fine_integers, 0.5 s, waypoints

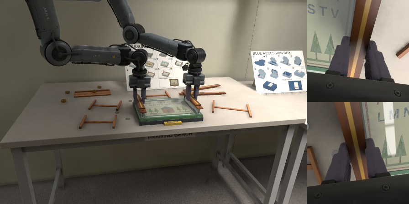R 303 38 72, -1 0 -100, 86 51 -1, 27. L 532 171 74, -1 0 -100, 86 50 -1, 27. Base. Camera 680 -947 485, -28 89 -37, 95 31 3
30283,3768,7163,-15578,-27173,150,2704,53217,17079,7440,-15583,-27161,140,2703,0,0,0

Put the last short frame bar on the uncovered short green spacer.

30260,3713,5646,-15591,-27188,131,139,53198,17109,6060,-15597,-27176,133,0,-5,-3,-1
